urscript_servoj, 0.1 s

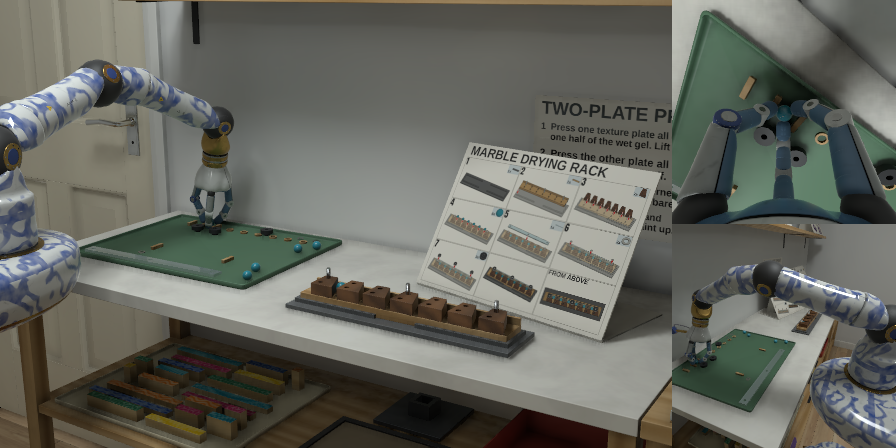R joints -15 69 -32 54 49 62 63, 704 68 23, 9 23 -97, 11 -97 -22, 19, tips 0 -17 147, 16 9 147, -15 8 147. Torso joints 534. Base. Camera -947 -1415 597, 80 54 -26, 56 -83 -1
servoj([-0.2541, 1.2115, -0.5527, 0.9499, 0.8623, 1.0903, 1.1036])
rq_move(221)
set_thumb([0.000, -0.017, 0.147])
set_index([0.016, 0.009, 0.147])
set_middle([-0.015, 0.008, 0.147])
set_torso([0.534])
set_base([0.000, 0.000, 0.0000])

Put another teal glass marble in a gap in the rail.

rq_move(252)
set_thumb([0.000, -0.014, 0.147])
set_index([0.012, 0.007, 0.147])
set_middle([-0.012, 0.006, 0.147])
